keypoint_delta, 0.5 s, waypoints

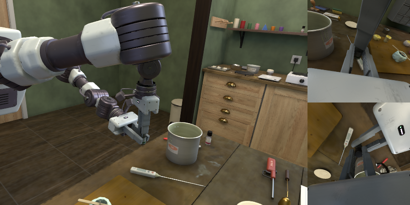R -10 333 628, 0 100 0, -44 0 90, 19. L 2 360 620, 73 23 -65, -66 0 -75, 21. Camera 467, 3 33 94, 100 -8 0

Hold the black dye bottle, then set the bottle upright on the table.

R500500500504499532499499466 L499500500514500516486499484
